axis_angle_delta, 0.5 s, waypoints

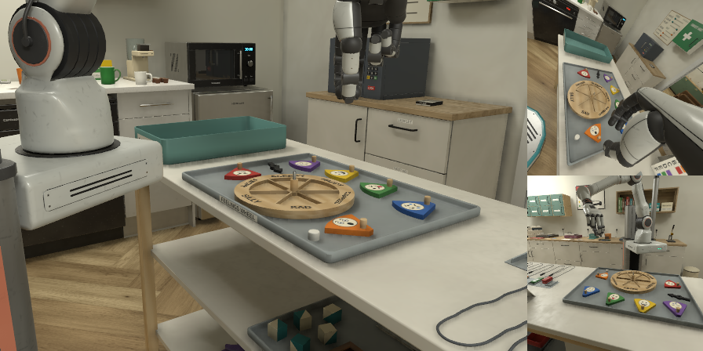R 252 -439 290, -2 1 -100, 95 32 -1, 33, tips 22 39 176, 33 92 177, 9 93 177, -14 57 92, -30 56 83. Base. Camera -505 -677 366, 85 44 -28, 46 -89 1

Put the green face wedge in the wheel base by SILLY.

position: 20.3 -0.2 -1.0; rotation: 0.00 -0.09 1.00 10.2; gripper: 3.6; thumb: 0.0 -0.1 0.1; index: 0.1 0.3 0.1; middle: 0.0 0.2 0.1; ring: 0.0 0.0 0.2; little: 0.0 0.0 0.1
